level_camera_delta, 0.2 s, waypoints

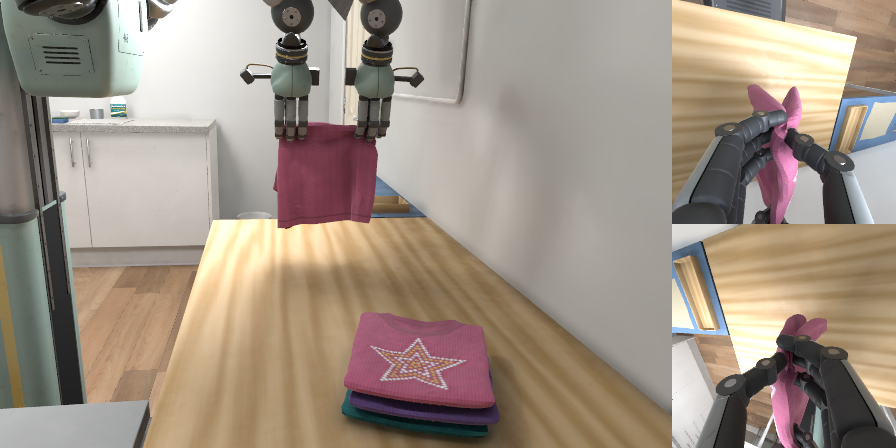R 70 101 1094, -4 94 35, 11 35 -93, 2, tips 0 -5 142, 23 1 144, 0 14 147, -23 6 144. L -91 103 1075, -5 94 35, -12 -35 93, 5, tips 0 8 143, 23 -6 144, 0 -14 147, -23 -8 145. Base. Camera 398, 1 27 96, 100 -3 0

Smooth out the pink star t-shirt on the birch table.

R500500500500500500499t500510495i500500500m500488496r500498500 L500500500500500500495t500488494i500502499m500510497r500504499 B502495498
